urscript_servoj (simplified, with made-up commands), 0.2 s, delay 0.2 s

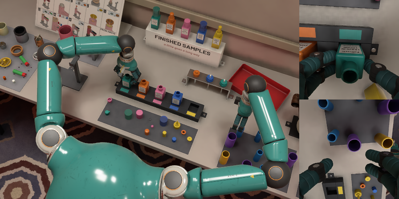R joints 137 102 -80 105 111 -106 -141, 456 -383 179, -1 1 -100, -100 6 1, 47, tips 0 -33 145, 12 31 147, -12 31 147. L joints 140 61 -97 92 -70 82 145, 560 132 72, 0 0 -100, 4 100 0, 35, tips 0 27 145, 12 -25 147, -12 -25 147. Torso joints 284. Base. Camera -411 -304 1520, 52 18 -84, 35 -94 2
right: servoj([2.3876, 1.7883, -1.3898, 1.8274, 1.9440, -1.8459, -2.4668])
right: rq_move(160)
right: set_thumb([0.000, -0.033, 0.145])
right: set_index([0.012, 0.031, 0.147])
right: set_middle([-0.012, 0.031, 0.147])
left: servoj([2.4350, 1.0561, -1.6941, 1.6110, -1.2221, 1.4329, 2.5386])
left: rq_move(184)
left: set_thumb([0.000, 0.027, 0.145])
left: set_index([0.012, -0.025, 0.147])
left: set_middle([-0.012, -0.025, 0.147])
set_torso([0.284])
set_base([0.000, 0.000, 0.0000])

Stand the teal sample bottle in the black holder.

right: rq_move(159)
right: set_index([0.012, 0.032, 0.147])
right: set_middle([-0.012, 0.032, 0.147])
left: servoj([2.4655, 1.0600, -1.6726, 1.5844, -1.1974, 1.4845, 2.4921])
left: rq_move(159)
left: set_thumb([0.000, 0.033, 0.145])
left: set_index([0.012, -0.032, 0.147])
left: set_middle([-0.012, -0.032, 0.147])
